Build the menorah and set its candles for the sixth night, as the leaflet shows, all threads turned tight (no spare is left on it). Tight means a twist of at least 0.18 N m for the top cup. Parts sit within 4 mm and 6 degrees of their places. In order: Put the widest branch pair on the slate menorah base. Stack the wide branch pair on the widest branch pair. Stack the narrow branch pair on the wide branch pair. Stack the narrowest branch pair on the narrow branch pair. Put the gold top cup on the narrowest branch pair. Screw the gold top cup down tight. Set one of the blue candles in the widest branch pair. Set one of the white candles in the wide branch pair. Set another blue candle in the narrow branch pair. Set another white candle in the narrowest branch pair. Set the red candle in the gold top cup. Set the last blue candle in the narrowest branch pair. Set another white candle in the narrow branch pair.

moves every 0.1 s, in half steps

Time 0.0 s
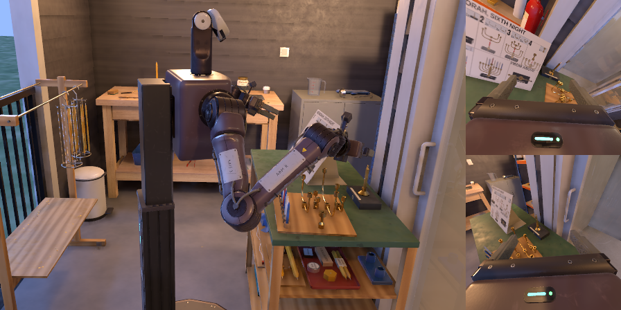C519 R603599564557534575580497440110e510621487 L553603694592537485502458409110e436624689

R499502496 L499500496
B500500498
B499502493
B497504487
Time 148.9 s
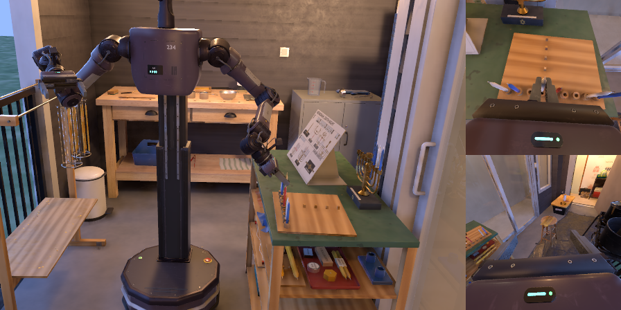C519 R363567587552534422417497444110e320588700 L561651618570571497496500400008e542586703

L577444516499496499500
L591452518
L595456519501498499500
L595458519501498499500
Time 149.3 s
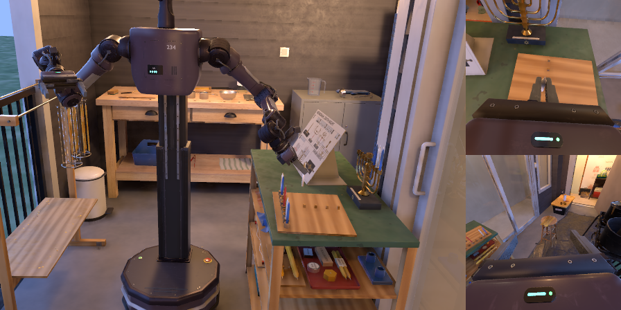C519 R363567588552534422417497444110e320588700 L580640622571571499498500400008e541585710

L592458520500498500500
L595456519e496500507
L595456519499498499500
L594458521
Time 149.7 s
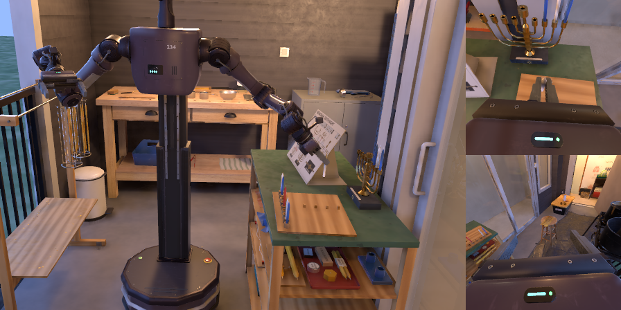C519 R363566587552534422417497444110e320588700 L601631626570571500500500400008e540585712

L592456520501498499500
L594456518
L594456518499498499500
L592456520499496499500
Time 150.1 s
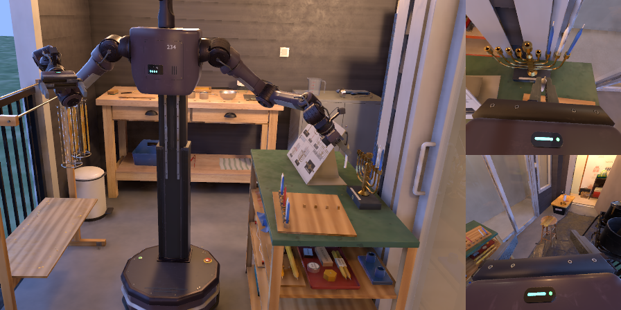C519 R363567587552534422417497444110e320588700 L620624629571571501501501400008e544582708

L592456520e524476473
L588460518
L580466518500498500500
L558482514
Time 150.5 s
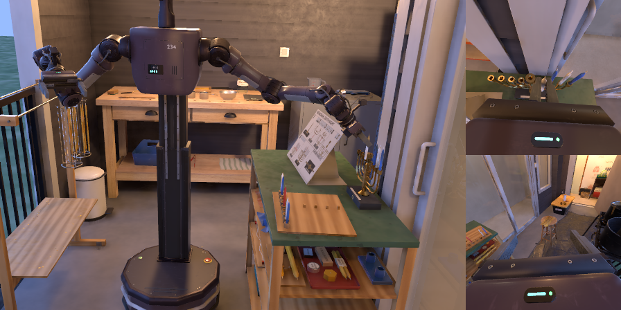C519 R364566588552534422417497444110e320588700 L642614634570571502503500400008e550576702

L536500509
L517508505
L503508503
L497504503
